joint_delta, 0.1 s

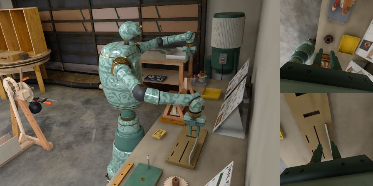R joints 75 59 -81 69 112 -95 -35, 508 -471 127, 0 0 -100, 96 -28 0, 28. L joints 95 60 -80 83 134 -127 -38, 500 409 306, 0 0 -100, 96 -28 0, 24. Torso joints 407. Base. Camera 437 -1552 872, -19 89 -41, 98 17 -7

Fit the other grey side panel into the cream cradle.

R482507517431497515417500 L500500500499500500499500 B500500500
